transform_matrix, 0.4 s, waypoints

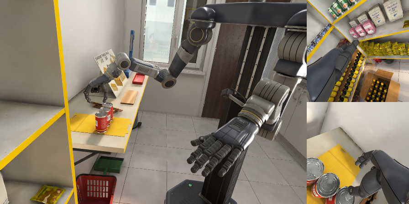R 517 -442 959, 4 -5 -100, 87 -49 6, 58, tips 15 10 125, 24 84 126, 6 83 125, -10 40 66, -22 39 59. L 476 219 1019, 19 -2 -98, -98 4 -19, 30, tips 57 -103 74, 27 -144 97, 4 -153 102, -18 -145 97, -40 -121 88. Camera 870 406 1348, -60 -70 -39, -78 62 9
right matrix: 0.496 0.867 0.041 0.517 0.868 -0.494 -0.047 -0.442 -0.021 0.059 -0.998 0.959; gripper: 0.058; thumb: 0.015 0.010 0.125; index: 0.024 0.084 0.126; middle: 0.006 0.083 0.125; ring: -0.010 0.040 0.066; little: -0.022 0.039 0.059
left matrix: -0.046 -0.981 0.190 0.476 -0.999 0.044 -0.016 0.219 0.007 -0.190 -0.982 1.019; gripper: 0.030; thumb: 0.057 -0.103 0.074; index: 0.027 -0.144 0.097; middle: 0.004 -0.153 0.102; ring: -0.018 -0.145 0.097; little: -0.040 -0.121 0.088

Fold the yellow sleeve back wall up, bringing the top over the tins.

right matrix: 0.519 0.854 -0.012 0.611 0.853 -0.519 -0.046 -0.481 -0.045 0.013 -0.999 0.900; index: 0.024 0.083 0.126; little: -0.021 0.039 0.059
left matrix: -0.331 -0.924 0.192 0.463 -0.944 0.321 -0.080 0.095 0.012 -0.208 -0.978 0.989; thumb: 0.055 -0.105 0.074; middle: 0.005 -0.153 0.102; ring: -0.018 -0.145 0.098; little: -0.040 -0.122 0.086
